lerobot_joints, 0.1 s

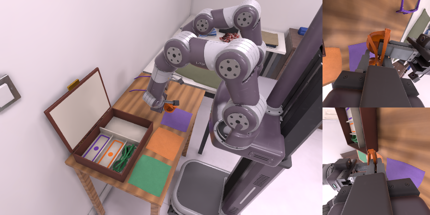R joints 4 27 72 59 68 54 -68, 424 -44 111, 0 76 -66, 11 -65 -75, 9. L joints -13 27 60 78 84 40 -66, 391 -34 104, 0 -65 -76, 0 -76 65, 38. Torso joints 745. Base. Camera 160 667 813, 23 -67 -70, -93 -37 5
{"right_j1.pos": 3.7, "right_j2.pos": 26.6, "right_j3.pos": 71.7, "right_j4.pos": 58.5, "right_j5.pos": 68.4, "right_j6.pos": 54.1, "right_j7.pos": -67.8, "right_grip.pos": 10, "left_j1.pos": -13.2, "left_j2.pos": 26.6, "left_j3.pos": 59.8, "left_j4.pos": 78.0, "left_j5.pos": 84.5, "left_j6.pos": 39.6, "left_j7.pos": -65.5, "left_grip.pos": 40, "t1.pos": 745.4, "forward.pos": 0.0, "left.pos": 0.0, "turn_left.pos": 0.0}

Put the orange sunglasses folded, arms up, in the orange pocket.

{"right_j1.pos": 4.8, "right_j2.pos": 25.4, "right_j3.pos": 71.5, "right_j4.pos": 59.5, "right_j5.pos": 67.2, "right_j6.pos": 54.6, "right_j7.pos": -67.6, "right_grip.pos": 10, "left_j1.pos": -13.0, "left_j2.pos": 26.3, "left_j3.pos": 60.0, "left_j4.pos": 78.1, "left_j5.pos": 84.6, "left_j6.pos": 39.6, "left_j7.pos": -65.7, "left_grip.pos": 38, "t1.pos": 745.5, "forward.pos": -0.1, "left.pos": 0.0, "turn_left.pos": 0.0}
